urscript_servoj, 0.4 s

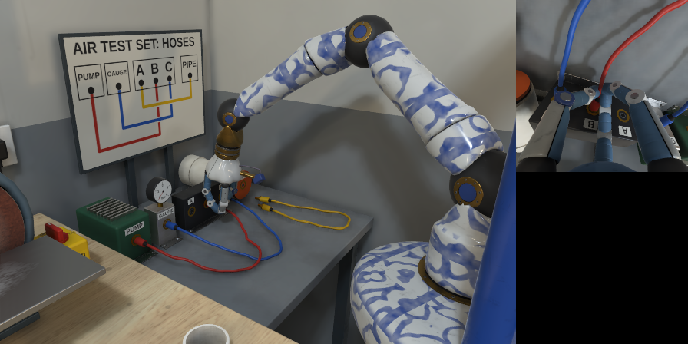R joints 1 49 34 87 -37 42 -57, 597 215 49, 19 10 -98, -23 97 5, 2, tips 0 -10 146, 11 -1 145, 4 5 143. Torso joints 522. Base. Camera -264 607 506, 80 -48 -36, -51 -86 1
servoj([0.0197, 0.8542, 0.5951, 1.5225, -0.6375, 0.7333, -0.9953])
rq_move(252)
set_thumb([0.000, -0.010, 0.146])
set_index([0.011, -0.001, 0.145])
set_middle([0.004, 0.005, 0.143])
set_torso([0.522])
set_base([0.000, 0.000, 0.0000])

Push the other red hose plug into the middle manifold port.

servoj([0.0335, 0.8268, 0.5927, 1.5725, -0.6435, 0.6881, -0.9837])
rq_move(166)
set_thumb([0.000, 0.025, 0.119])
set_index([-0.031, -0.018, 0.104])
set_middle([0.034, -0.019, 0.105])
set_base([0.001, 0.000, 0.0003])
